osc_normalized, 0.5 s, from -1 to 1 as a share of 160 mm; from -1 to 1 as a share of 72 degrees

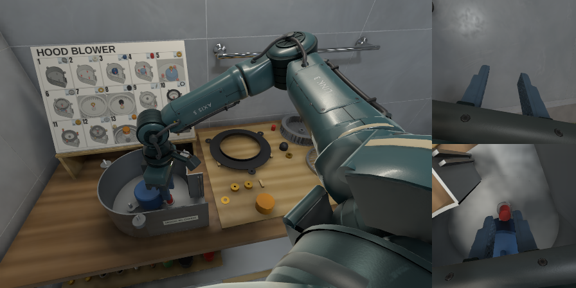R 429 -161 876, 0 0 -100, -72 69 0, 26. L -144 375 396, -42 -10 -90, -75 59 29, 41. Base. Head -40 40. Camera 95 -54 1314, 59 -49 -64, -64 -77 0

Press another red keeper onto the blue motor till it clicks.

[-0.283, -0.390, 0.443, -0.021, 0.014, 0.000, 0.53, 0.000, 0.000, 0.000, 0.000, 0.000, 0.000, 0.25, 0.000, 0.000, 0.000, 0.000, 0.000]
